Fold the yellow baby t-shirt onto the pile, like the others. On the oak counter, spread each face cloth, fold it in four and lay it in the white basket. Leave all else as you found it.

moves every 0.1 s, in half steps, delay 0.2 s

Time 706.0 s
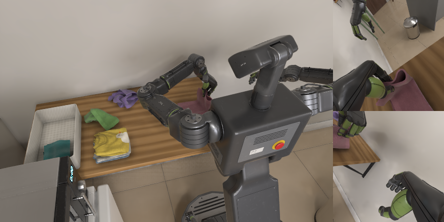C545 R615715513482596521438472574052t515513624i521580625m504580625r487581622l472583609e697656440 L544715496482598497404482478001t514462625i521446627m505447626r487453622l473451609e472675446

L464496490505500477500
L466498491504500479500
L466502491504500482500
L466504491504500482500
L464506490504500482500
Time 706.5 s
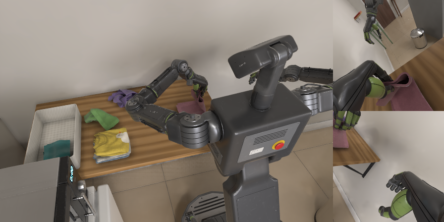C545 R615715513482596521438472574052t515513624i521580625m504580625r487581622l472583609e697656440 L536714494504600501403504477000t514461625i521445627m505446626r487453622l473451609e461681435

L466506491505500480500
L466508491505500480500
L466508491504500482500e483514463
L469510490503500483500
L470512491504500486500
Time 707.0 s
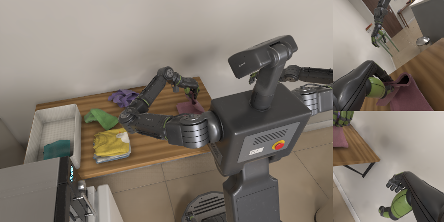C545 R615715513482596521438472574052t515513624i521580625m504580625r487581622l472583609e697656440 L527715492522597506405523478000t514461625i521445627m505446626r487453622l473451609e455687423

L472516492503502488500
L472518492503502488500
L472518492502500485500
L472518492501500487500
L472520492502500489500
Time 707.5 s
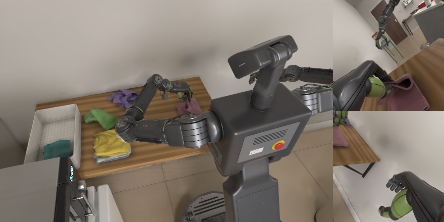C545 R615715513482596521438472574052t515513624i521580625m504580625r487581622l472583609e697656440 L519719491535593509409536479000t514461625i521445627m505446626r487453622l473451609e452691415

L475522492504500490500
L476522493502500492500
L481520493501500494500
L489510495
L495502497501500498500
